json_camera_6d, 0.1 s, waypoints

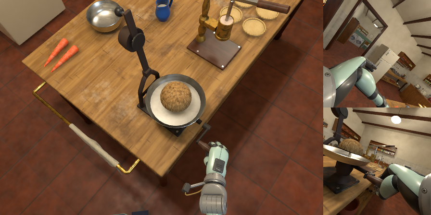R 169 143 893, -1 -17 98, 37 -92 -16, 0, tips 15 45 122, 17 54 125, 4 44 122, -12 47 122. L -809 164 596, 53 -66 53, 83 54 -16, 96, tips 15 12 123, 21 -106 124, 4 -106 125, -13 -107 122. Camera 1785, -3 -41 -91
{"right": {"position": [0.169, 0.143, 0.893], "rotation": [-0.931, -0.358, -0.077, 0.366, -0.917, -0.157], "gripper": 0.000, "thumb": [0.015, 0.045, 0.122], "index": [0.017, 0.054, 0.125], "middle": [0.004, 0.044, 0.122], "ring": [-0.012, 0.047, 0.122]}, "left": {"position": [-0.809, 0.164, 0.596], "rotation": [0.183, -0.522, -0.833, 0.828, 0.538, -0.155], "gripper": 0.096, "thumb": [0.015, 0.012, 0.123], "index": [0.021, -0.106, 0.124], "middle": [0.004, -0.106, 0.125], "ring": [-0.013, -0.107, 0.122]}}

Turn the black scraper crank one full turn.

{"right": {"position": [0.193, 0.092, 0.878], "rotation": [-0.939, -0.337, -0.068, 0.343, -0.918, -0.196], "gripper": 0.000, "thumb": [0.018, 0.067, 0.111], "index": [0.020, 0.036, 0.117], "middle": [0.005, 0.043, 0.121], "ring": [-0.012, 0.048, 0.122]}, "left": {"position": [-0.809, 0.163, 0.597], "rotation": [0.184, -0.522, -0.833, 0.828, 0.538, -0.154], "gripper": 0.096, "thumb": [0.015, 0.012, 0.123], "index": [0.021, -0.106, 0.124], "middle": [0.004, -0.106, 0.125], "ring": [-0.013, -0.107, 0.122]}}
